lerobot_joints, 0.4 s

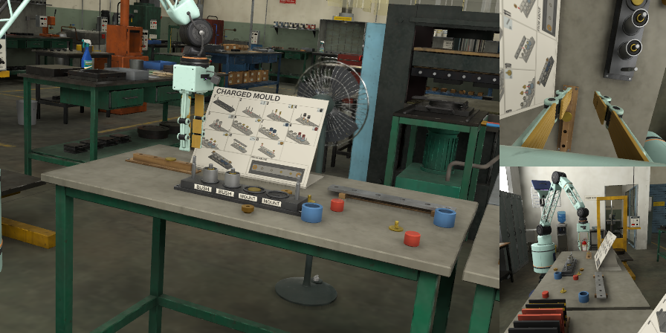R joints 41 30 114 -2 36 -130, 538 -453 111, -1 -2 -100, -100 0 1, 58. Torso joints 83. Base. Camera -1049 -1403 481, 88 41 -23, 44 -90 8
{"j1.pos": 41.2, "j2.pos": 30.0, "j3.pos": 113.6, "j4.pos": -1.7, "j5.pos": 36.1, "j6.pos": -129.6, "grip.pos": 33, "t1.pos": 82.6, "forward.pos": 0.0, "left.pos": 0.0, "turn_left.pos": 0.0}

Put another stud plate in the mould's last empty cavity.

{"j1.pos": 34.5, "j2.pos": 29.9, "j3.pos": 117.0, "j4.pos": 0.2, "j5.pos": 33.1, "j6.pos": -124.5, "grip.pos": 35, "t1.pos": 82.6, "forward.pos": 0.0, "left.pos": 0.0, "turn_left.pos": 0.0}
